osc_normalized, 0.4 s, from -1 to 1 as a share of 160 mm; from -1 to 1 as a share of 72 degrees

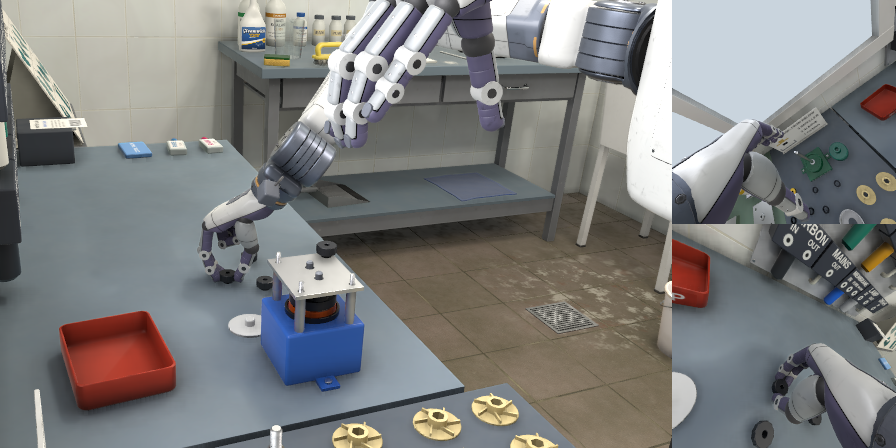R 557 -416 16, 0 0 -100, 81 -58 0, 16, tips 15 31 123, 24 63 125, 6 62 125, -10 43 56, -22 41 51. L 572 116 391, 0 0 -100, -100 0 0, 96, tips 15 12 123, 21 -106 124, 4 -106 125, -13 -107 122, -28 -104 102. Base. Camera 819 528 505, -39 -84 -38, -92 39 6

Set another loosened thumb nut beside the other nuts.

[0.000, 0.000, 0.000, 0.000, 0.000, -0.017, 0.61, -0.008, -0.134, 0.044, 0.011, 0.085, 0.021, 0.003, 0.075, 0.027, 0.000, 0.000, 0.000, 0.000, 0.000, 0.000, 0.000, 0.000, 0.000, 0.000, 0.000, 0.000, -1.00, 0.000, 0.000, 0.000, 0.000, 0.000, 0.000, 0.000, 0.000, 0.000, 0.000, 0.000, 0.000, 0.000, 0.000, 0.000, 0.000, 0.000, 0.000]
